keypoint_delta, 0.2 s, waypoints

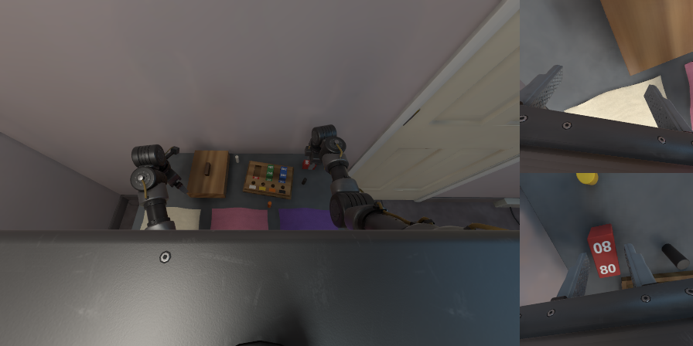R 244 774 452, 0 100 0, -6 0 -100, 47. L -354 711 316, 0 100 0, 78 0 -63, 110. Base. Head 0 63. Camera 1621, 0 89 45, 100 0 0

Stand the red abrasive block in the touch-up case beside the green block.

R501515500500499500500500500 L500500500 B500500500
